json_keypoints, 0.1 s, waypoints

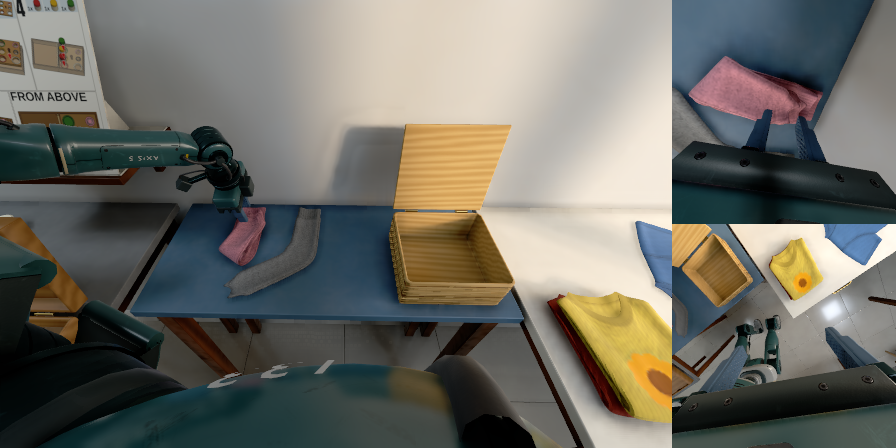R 371 -309 513, 0 0 -100, 0 -100 0, 110. L 469 435 70, 21 9 -97, 88 40 23, 33. Base. Head 23 46. Camera 104 31 531, 64 27 -72, 39 -92 0
{"right": {"points": [371.2, -309.2, 633.0, 371.3, -244.2, 513.0, 371.1, -374.2, 513.0]}, "left": {"points": [443.6, 423.9, 186.9, 492.9, 445.9, 76.4, 445.6, 424.3, 63.9]}, "base": [0.0, 0.0, 0.000], "head": [0.398, 0.801]}

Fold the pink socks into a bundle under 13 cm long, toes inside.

{"right": {"points": [371.0, -309.1, 633.1, 371.2, -244.1, 513.1, 371.0, -374.1, 513.1]}, "left": {"points": [413.2, 414.0, 193.3, 459.6, 434.1, 78.6, 394.5, 404.3, 69.8]}, "base": [0.1, 0.1, 0.000], "head": [0.396, 0.800]}
